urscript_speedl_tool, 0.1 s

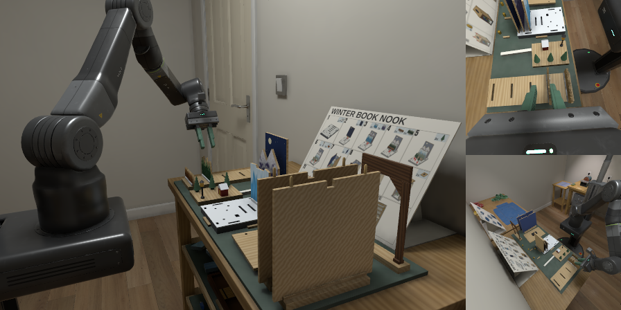R -95 237 1098, 22 82 -54, -93 0 -37, 26. Base. Camera 377, -1 24 97, 100 3 0

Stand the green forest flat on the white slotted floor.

speedl(in_tool([-0.167, 0.030, -0.022, 0.00, 0.00, 0.00]), a=5)
rq_move(194)
set_base([0.000, 0.000, 0.00])
